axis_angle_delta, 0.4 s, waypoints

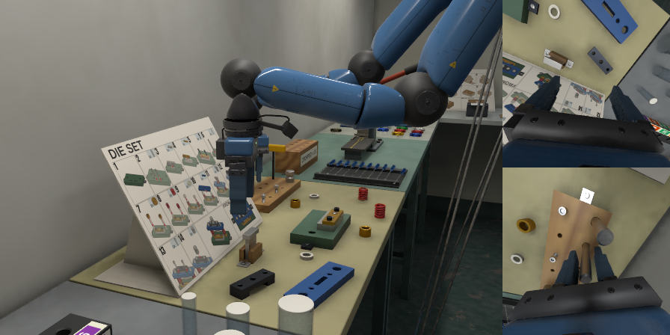R 607 -209 72, 0 0 -100, 97 23 0, 32. L 565 271 162, 0 0 -100, 0 100 0, 94. Base. Camera 440 1158 450, 12 -96 -25, -99 -12 0

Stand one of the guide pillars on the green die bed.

right position: 0.0 0.0 -2.7; gripper: 0.0
left position: 0.0 0.0 0.0
base: 0.0 0.0 0.0
